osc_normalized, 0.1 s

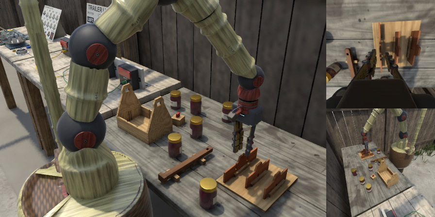R 568 2 112, 0 0 -100, 36 -93 0, 28. Camera 14 -702 767, 30 82 -49, 93 -37 -5

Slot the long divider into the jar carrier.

[0.001, 0.000, -0.052, -0.004, -0.014, 0.000, 1.00]
